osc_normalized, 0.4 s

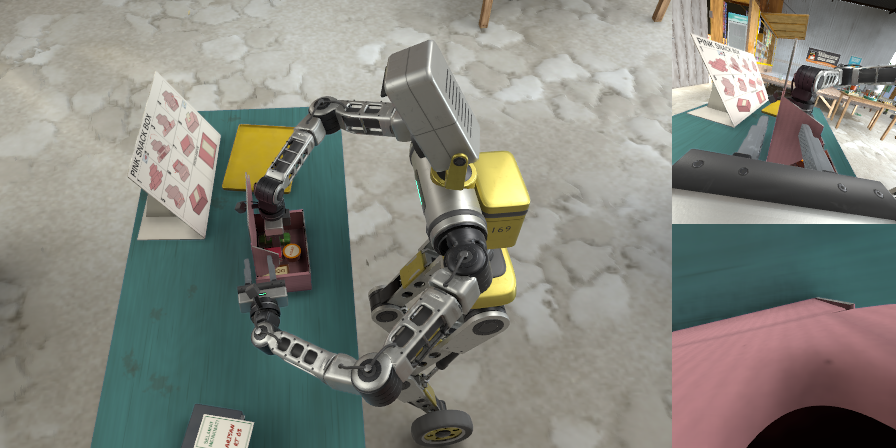R 461 -139 15, 0 0 -100, 3 -100 0, 42. L 499 42 166, 8 -100 -1, -100 -8 -1, 44. Base. Camera 386 942 1422, -5 -62 -78, -100 10 -1

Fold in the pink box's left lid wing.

[0.000, 0.000, 0.000, 0.000, 0.000, 0.000, 0.24, -0.010, -0.194, 0.059, -0.007, 0.004, -0.070, 0.64, 0.000, 0.000, 0.000]
